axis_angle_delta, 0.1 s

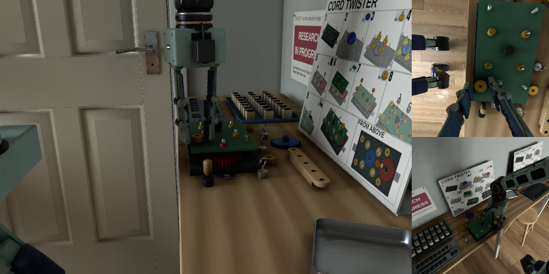R 432 46 68, 0 1 -100, 94 33 0, 34. Base. Camera 401 -610 261, 7 95 -30, 100 -8 -2

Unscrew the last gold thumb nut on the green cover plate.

position: 0.0 0.0 0.0; rotation: -0.02 0.00 -1.00 28.0
